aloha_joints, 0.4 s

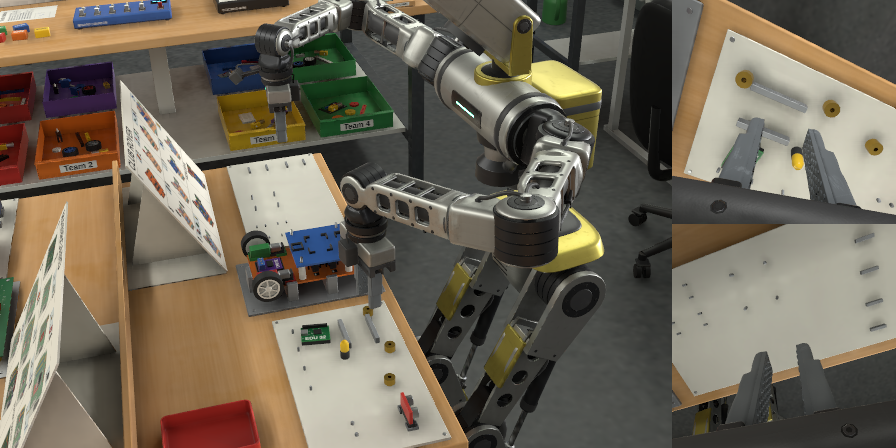R joints 123 74 -116 114 -80 92 49, 378 -342 151, 0 0 -100, -19 -98 0, 23. L joints 100 53 -102 119 -87 84 -108, 380 194 88, 0 0 -100, -11 99 0, 35. Torso joints 400. Base. Camera 769 1293 948, -25 -81 -53, -95 32 -5
[1.745, 0.918, -1.778, 2.078, -1.512, 1.460, -1.886, 0.32, 2.146, 1.290, -2.018, 1.984, -1.391, 1.609, 0.849, 0.21, 0.400, 0.000, 0.000, 0.000]

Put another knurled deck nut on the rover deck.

[1.746, 1.112, -1.851, 2.038, -1.557, 1.423, -1.543, 0.32, 2.149, 1.290, -2.016, 1.984, -1.389, 1.614, 0.849, 0.21, 0.399, 0.000, 0.000, -0.001]
